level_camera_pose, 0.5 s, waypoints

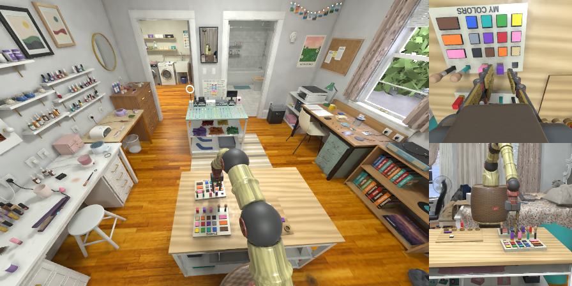R 20 994 675, 0 100 0, 99 0 13, 35. Base. Camera 1092, 0 62 79, 100 0 0
R505749419500600500599500513035 B500500500

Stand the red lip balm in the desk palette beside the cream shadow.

R522735406501600500599500512035
